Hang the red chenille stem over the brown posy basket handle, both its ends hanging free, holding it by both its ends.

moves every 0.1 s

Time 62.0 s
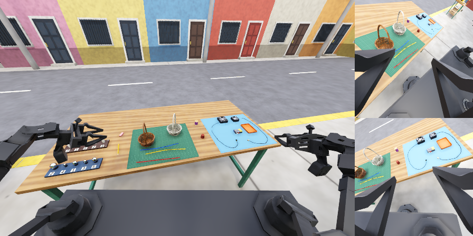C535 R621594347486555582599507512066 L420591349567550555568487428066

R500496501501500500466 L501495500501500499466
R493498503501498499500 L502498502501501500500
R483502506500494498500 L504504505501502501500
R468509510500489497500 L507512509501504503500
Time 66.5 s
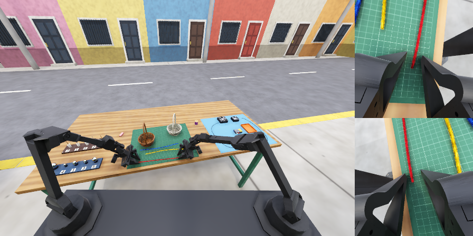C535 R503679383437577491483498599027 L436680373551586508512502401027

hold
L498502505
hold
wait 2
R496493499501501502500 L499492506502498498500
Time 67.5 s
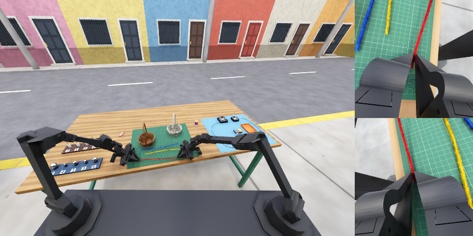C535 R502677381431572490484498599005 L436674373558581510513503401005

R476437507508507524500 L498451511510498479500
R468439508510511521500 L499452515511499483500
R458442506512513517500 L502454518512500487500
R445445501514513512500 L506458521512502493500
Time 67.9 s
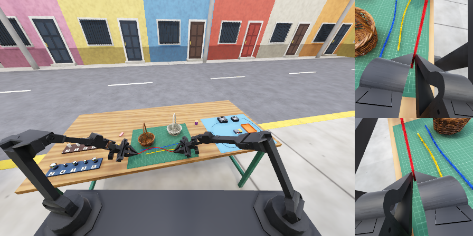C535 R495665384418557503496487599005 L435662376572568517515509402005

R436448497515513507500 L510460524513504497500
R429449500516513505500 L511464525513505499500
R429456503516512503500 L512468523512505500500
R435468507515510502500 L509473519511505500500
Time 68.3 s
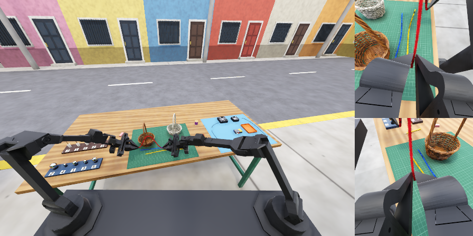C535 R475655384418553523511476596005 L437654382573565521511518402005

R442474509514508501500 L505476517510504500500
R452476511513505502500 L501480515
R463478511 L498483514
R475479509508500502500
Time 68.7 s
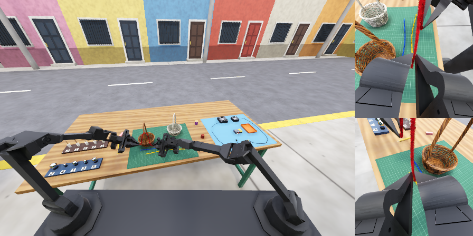C535 R460652386421551534519467592005 L438651385574564522507524403005

hold
L499491507
R494482501
R495482501 L500492507
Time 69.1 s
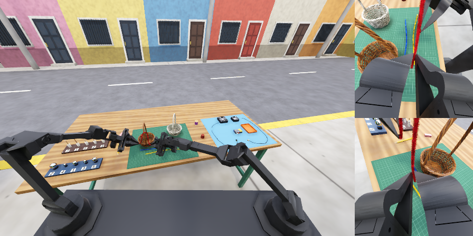C535 R458652388421550535518464592005 L437650386574564522507525403005

R496481507501501504500 L501492514502501499500
R498478516501502506500 L501492524502502499500
R500476529501504508500 L500492538500504499500
R505474542501506510500 L497493549500505499500
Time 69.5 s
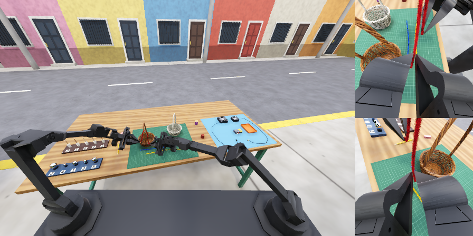C535 R457651389420549536520465592005 L438650391574564520505525403005

R511474550501507512500 L490495555499506498500
R516475551501508513500 L483497555499506496500
R517477547501508515500 L478500555499507495500
R516479543501508515500 L476502553500507495500
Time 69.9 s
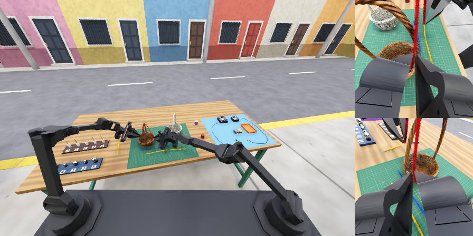C535 R461649403418541541529467590004 L434651407577562512499521402005

R512485537501507513500 L479505548500506496500
R509494533500506510500 L483508541
R504498527 L489510531
R501499521 L494511522
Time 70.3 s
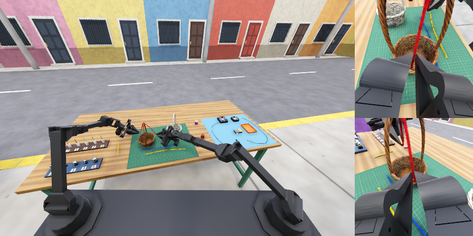C535 R465652413418534545537471589004 L429656419580560507494520402005

R500498514 L497508514
R499495509 L499505509
R499490506 L499500507503500499500
hold
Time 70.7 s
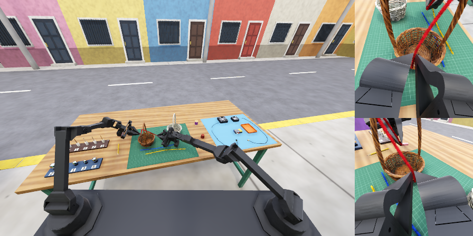C535 R465657415418534545537472589004 L428661421580560506494519402005

L499492507
hold
hold
hold
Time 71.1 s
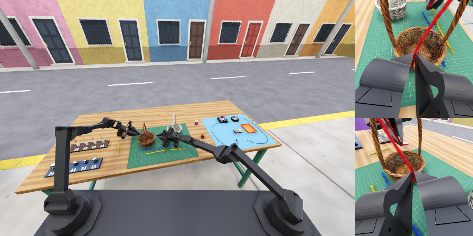C535 R465657415417534545537472589004 L428662421580560506493519402005

hold
hold
R500477506 L499486507
R501472507 L500481507
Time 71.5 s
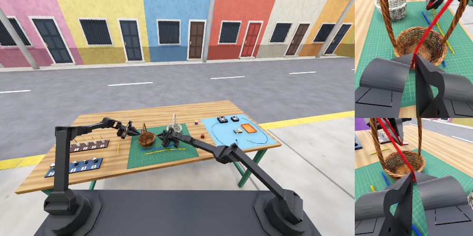C535 R465657415417534545537472589004 L428662421580560506493519402005

R502465507 L501474508
R503457508 L502468508
R503448508 L503462508
R503439509 L504458508
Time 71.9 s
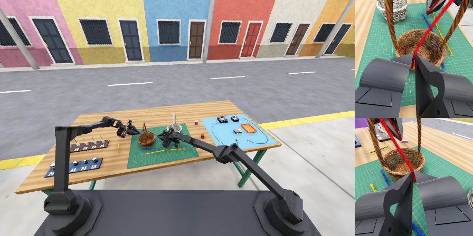C535 R466658415418537545537473589004 L428659422580560506494517402005

R502435509 L505458507
R501439509 L505462506
R500446508 L505468505
hold
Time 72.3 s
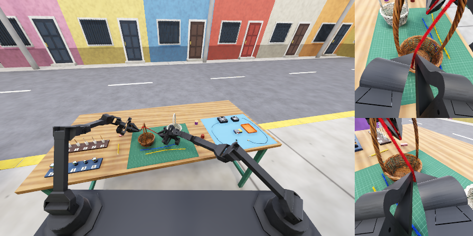C535 R466652416418536545537473589004 L429654423580560506494517402005

R500455506
hold
hold
R499458505502502506500 L501476504502501500500
R497458504499503507500 L498476505499501502500
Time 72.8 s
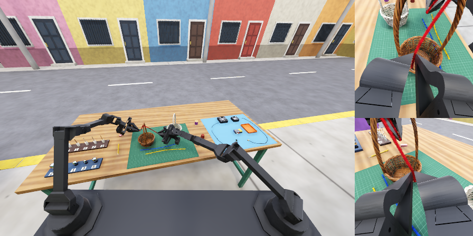C535 R466651416418536545537473589004 L429653423580560505494517402005

R494458502495504509500 L495476505496502503500
R491461499493505509500 L493480504493502504500
R489467496492505509500 L491485504490503504500
R487475493491505508500 L490487504489503505500
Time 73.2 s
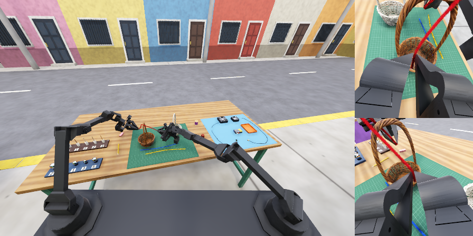C535 R465646417419535547544485588004 L428649423577563498492507401005

R486480491491505507500 L489487505489504505500
R487480492491505507500 L489487505490504505500
R489480493493505506500 L490488505492504504500
R491479495495504506500 L491488505494503504500
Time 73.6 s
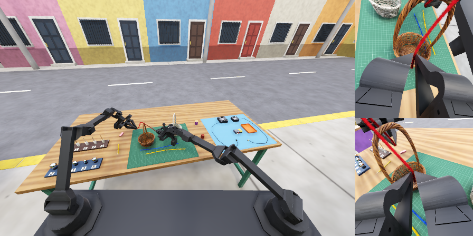C535 R462645415420537547551500586004 L425648423573566485487492401005

hold
R494480498
hold
R496480499
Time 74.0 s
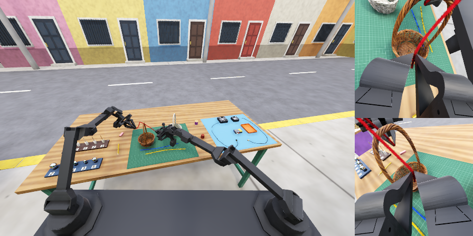C535 R462645415421538548553503585004 L424648424571567481486487402005

R496480498501500503500 L498491503501499500500
R496480498499501505500 L498491503500498500500
R495480498496501507500 L498491503499497500500
R495482497493502510500 L498492503498497500500
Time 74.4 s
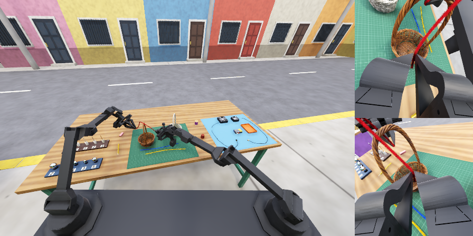C535 R461645415421538547553506584004 L424648423571567480487485402005

R495484497490502511500 L497493503497496501500
R497485498489503512500 L497495502497496501500
R498490499488504512500 L497497502496496501500
R499493500487504512500 L497500502496496501500
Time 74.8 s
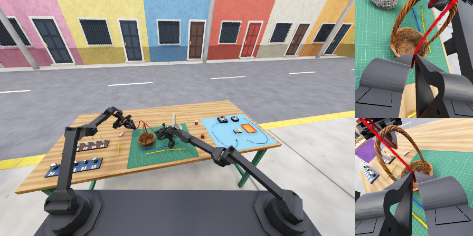C535 R460647413418537544554522581004 L423649423571567479491479403005

R500491502488504512500 L498502502496496501500
R501490503490504511500 L498501502497496501500
R502490505492504509500 L498500502498497501500
R503488506
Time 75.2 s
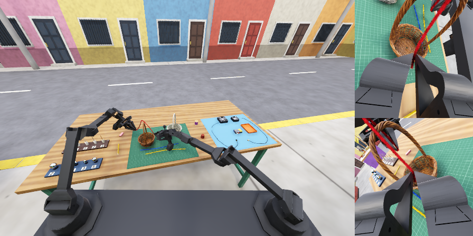C535 R459649412416535542554538576004 L423652423571567478494474404005

R502484506498502505500 L498497502500498500500
R502484506
hold
R502484506 L499494502
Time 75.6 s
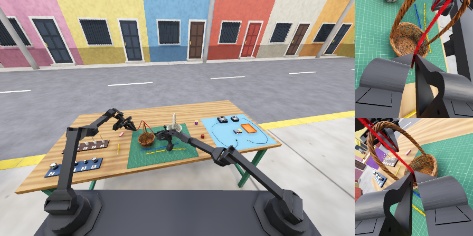C535 R460650412416535542554540574004 L423653423571567478495473404005

R503485505 L500496501
R505488504 L502500500
R506493503 L504505499
R507489504 L505507499
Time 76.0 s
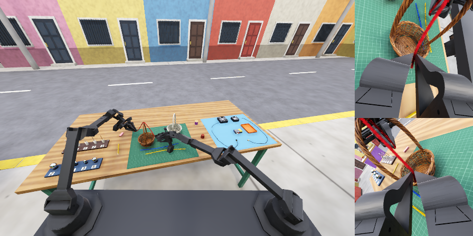C535 R460656412416536541554541574004 L423655423571567478496472404005

R505479505503502505500 L505507500
R503474506 L505505500
hold
hold
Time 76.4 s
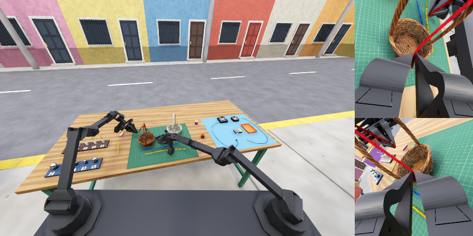C535 R461659411416535541554541574004 L424658422571567478496473404005

hold
hold
R500464508503501505500 L498493504501500500500
R498459509503501507500 L498490506
R498461510501501508500 L497487507499499501500
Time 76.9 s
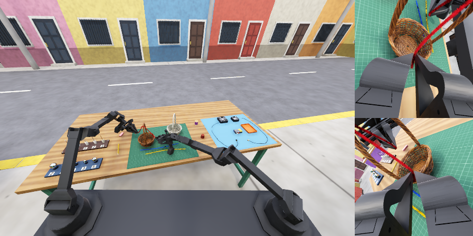C535 R461658411416535542554542573004 L425658422571567477495472404005

R500468511498502507500 L497485508498499501500
R501478511496502507500 L497486508498499501500
R501485510496501506500 L498488508497499501500
R500485509497501506500 L498489508498499501500
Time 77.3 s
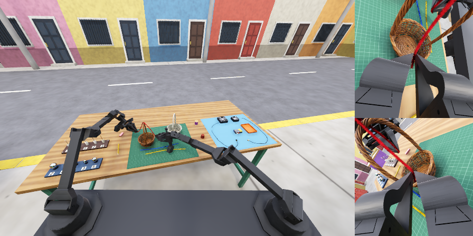C535 R461655413415533541552548571004 L424657424570567474497467406005

R500482509498501506500 L498490508498499501500
R500480507499501505500 L499490506
hold
hold
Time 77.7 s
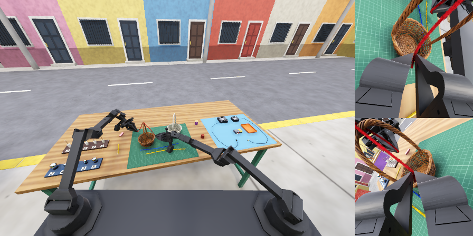C535 R461656414414532540551551569004 L424657425569567472498463407005

R500481506503500503500 L500491504504501499500
R500481506505500502530 L500491504505503499529
hold
R501480506505500502500
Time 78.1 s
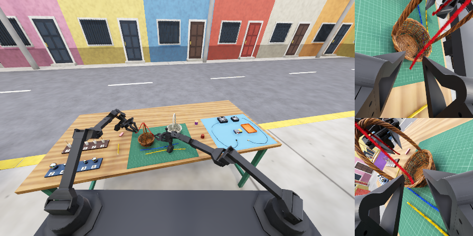C535 R461656414414532540551550570034 L424657425569567472496465406034

hold
R502479505503501502508 L499489503504501499508
R506474503503501502500 L496483504505501500500
R512467500503500500500 L491476506506501500500
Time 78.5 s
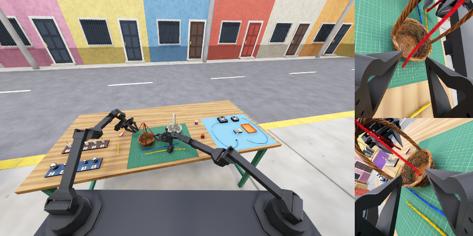C535 R461658413414533539551549571042 L424657425569567472495465406042

R516449495505499500500 L485465505508501500500
R518434492505499500500 L479456504510502501500
R516428486506499499500 L476447498512502501500
R513428480506498498500 L475438492514502501500
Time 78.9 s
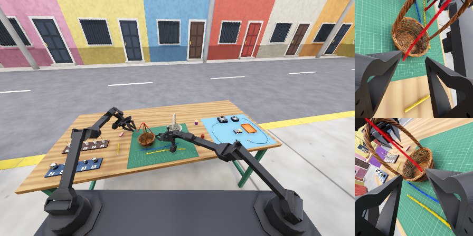C535 R466651410415537538552545573042 L419652425568569473493469405042

R508429474507497497500 L476438483513503501500
R502430466507496497500 L476443475513503502500
R496434459507496496500 L477450468512503502500
R493437457507495496500 L478455464512502502500
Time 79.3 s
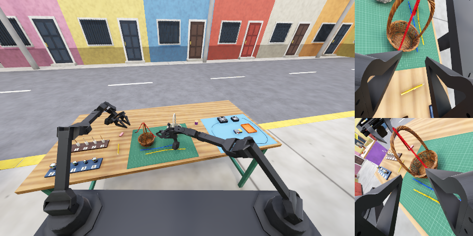C535 R469639402417542538554539575042 L412638418566572478490479403042

R493444461507495497500 L481462466511502502500
R495450469507496498500 L486470472510501501500
R498459481 L491477481
hold
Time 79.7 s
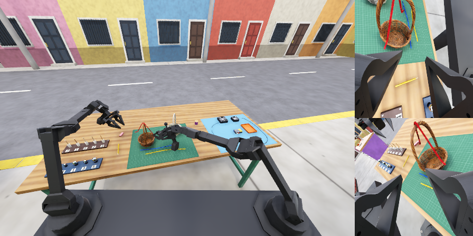C535 R466632392419546536553532579042 L407632409564574482488486402042

hold
hold
hold
hold
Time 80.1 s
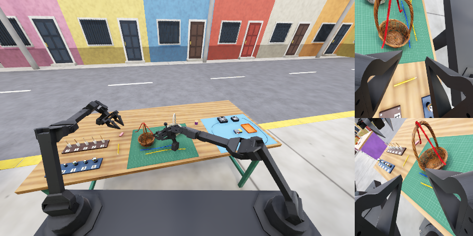C535 R466631392419546536553531579042 L407632408564574482488486402042

hold
hold
hold
hold
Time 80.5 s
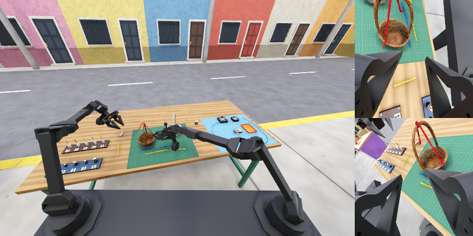C535 R466631392419546536553531579042 L407632408564574482488486402042

hold
hold
hold
hold
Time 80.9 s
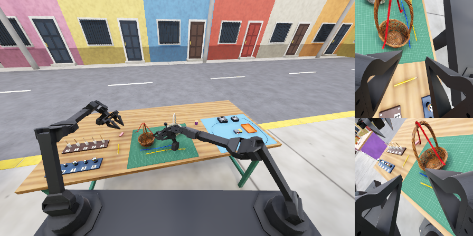C535 R466631392419546536553531579042 L407632408564574482488486402042

done
